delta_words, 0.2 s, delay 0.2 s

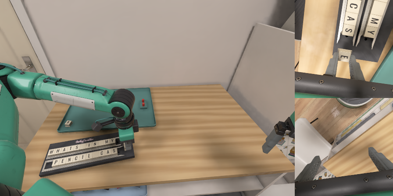R 361 325 186, 0 100 0, -91 0 42, 110. L -78 490 339, 0 100 0, -22 0 98, 25. Base. Head 25 38. Camera 556, 0 61 79, 100 0 0

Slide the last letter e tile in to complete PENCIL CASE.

R right 0 L left 3 down 20 tipaway 0 close 25 B500500500 E499500
